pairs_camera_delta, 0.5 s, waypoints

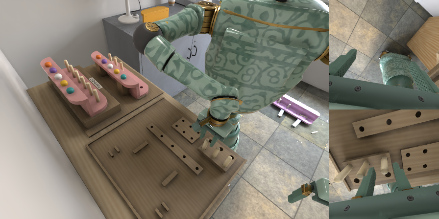R 163 114 647, -5 68 73, -69 -55 46, 36. L 428 282 484, -5 67 74, -91 -34 25, 110. Base. Camera 638, 5 -68 -74

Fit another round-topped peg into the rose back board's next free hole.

R: position x=+0 y=+4 z=+5 rotation rx=+0.1 ry=+0.0 rz=-0.2 grip=-36 | L: position x=+0 y=+0 z=+0 | base forward=+0 left=+0 turn_left=+0.0
